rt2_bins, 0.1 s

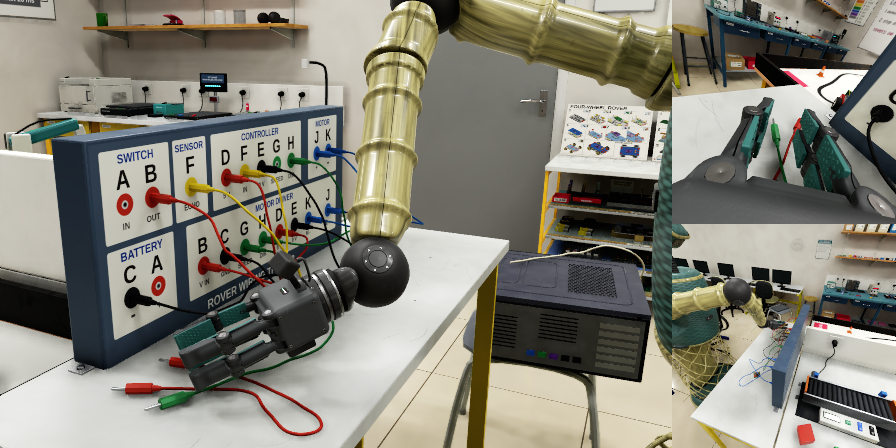R 650 369 906, 64 70 -32, 74 -67 0, 38. Camera 224 888 1233, 42 -87 -25, -90 -44 1

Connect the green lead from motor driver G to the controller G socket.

0 130 130 126 128 128 128 194
